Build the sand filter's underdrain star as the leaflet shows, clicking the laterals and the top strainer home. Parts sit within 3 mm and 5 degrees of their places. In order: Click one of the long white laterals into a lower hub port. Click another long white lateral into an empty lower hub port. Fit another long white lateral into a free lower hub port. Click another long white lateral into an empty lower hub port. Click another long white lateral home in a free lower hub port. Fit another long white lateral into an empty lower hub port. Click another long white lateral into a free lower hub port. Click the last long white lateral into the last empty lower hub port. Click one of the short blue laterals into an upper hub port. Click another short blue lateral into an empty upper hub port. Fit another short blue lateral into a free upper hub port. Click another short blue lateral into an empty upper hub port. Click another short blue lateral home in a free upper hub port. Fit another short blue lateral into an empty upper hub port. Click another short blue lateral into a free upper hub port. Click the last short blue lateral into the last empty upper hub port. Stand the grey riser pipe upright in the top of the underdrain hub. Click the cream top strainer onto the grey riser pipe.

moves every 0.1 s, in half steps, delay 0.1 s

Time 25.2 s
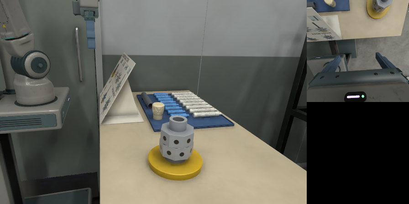C519 R456514415501600500526500403110e371447436

hold
B496500497
B485500490
B470501480
R493498498 B456501471
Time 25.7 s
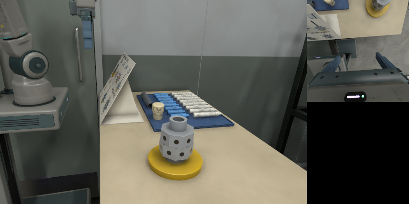C519 R453514413500600500524500403110e368447436

B446502465
B441502462
B440502461
B443502464
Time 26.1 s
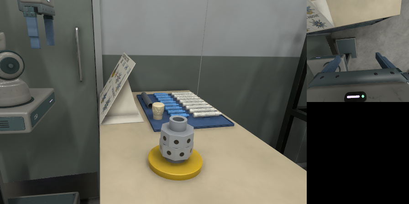C519 R423514398501600500514500401110e345447431

B449502468
B460501474
B473501484
B489500493
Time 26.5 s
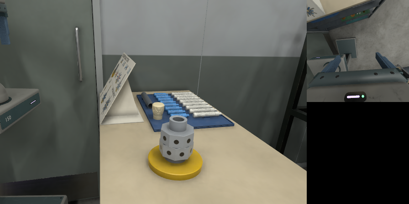C519 R397514389501600500505500400110e320447428

B501500493
B509500483
B513500466
B518499450
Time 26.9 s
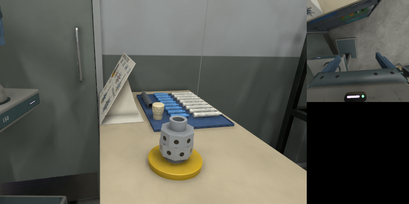C519 R396514386501600500501500400110e318447428

R499500498 B522499439
B526499432
B528498427
R499500498 B529498422
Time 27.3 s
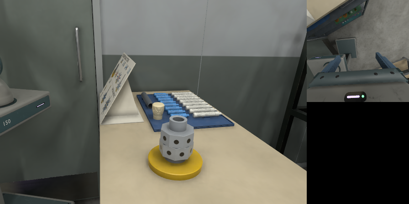C519 R393514375501600500486500401110e323447428

B528498423
B527498429
B525498435
B521499444
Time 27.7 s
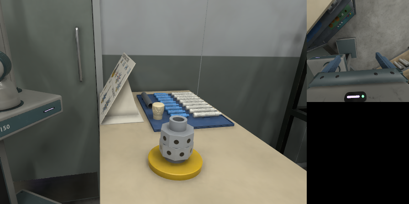C519 R384514357500600500462500407110e329447426

B516499457
R501500502 B511499471
B506499485
B503499500
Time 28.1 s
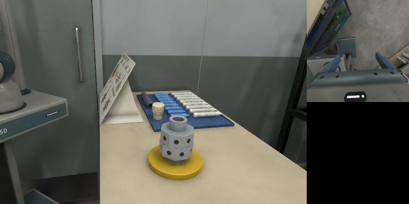C519 R379514350500600500452500412110e332447425

B504500513
B509500526
R504500499 B514500538
B518500549
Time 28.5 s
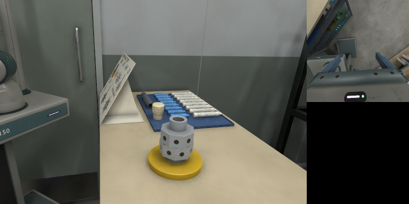C519 R386514350501600500456500410110e335447423

B521501559
R501500502 B524501567
B526501573
B528502578
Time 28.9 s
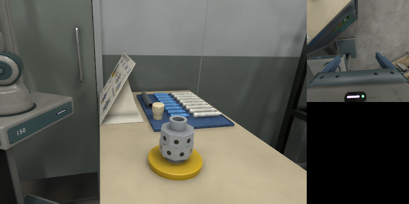C519 R411514355501600500472500404110e347447418

B529502583
B530502583
B529502581
B528502578
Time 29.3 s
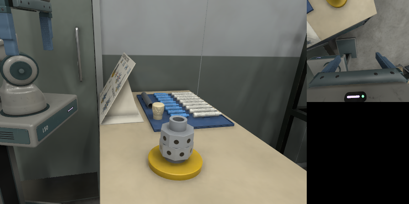C519 R442514368501600500495500400110e365447415

B526502573
B524502565
B521501557
B517501546
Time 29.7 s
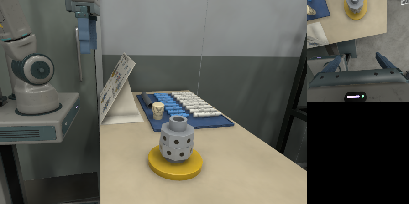C519 R466514385500600500515500401110e382447415

B513501534
B508501522
R499500498 B504501509
R498498497
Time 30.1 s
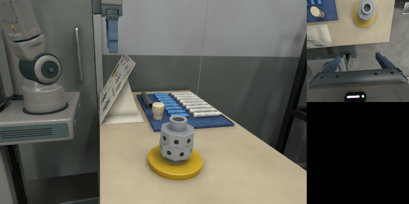C519 R476514394500600500524500403110e390447417

hold
R500500500
hold
hold
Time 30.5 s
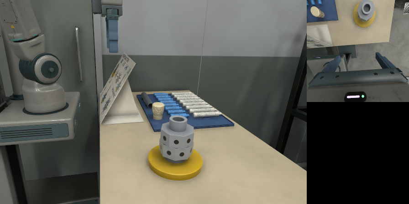C519 R476514394501600500524500403110e390447417

B500500500
R503498500
R507492502496500498500
R516484505492502496500
R525474511491502494500e513490528
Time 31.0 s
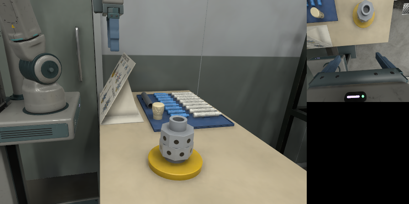C519 R477513394502600498524498403110e391447417

R536464516487502492500e518488539
R547458520483502490500e524488547
R557454530480502490500e530488555
R568452539479502488500e538488562
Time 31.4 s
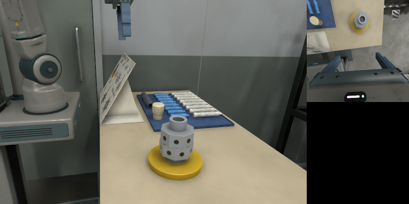C519 R485504398508599488522486403110e394444425

R579452551478500487500e547490567
R589458561478498487500e555496571
R599468574478496487500
R609482584481496487500
